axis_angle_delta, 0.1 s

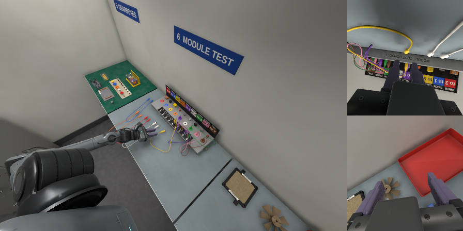R 453 -431 224, 68 -30 -67, -41 -91 0, 94. L 343 435 54, 84 -20 -50, 23 97 1, 25. Base. Head 50 55. Camera 206 56 799, 37 44 -82, 77 -64 0

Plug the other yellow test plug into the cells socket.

right position: 0.1 0.0 0.0
left position: 2.8 -0.3 -1.3; rotation: -0.15 0.12 -0.98 2.5
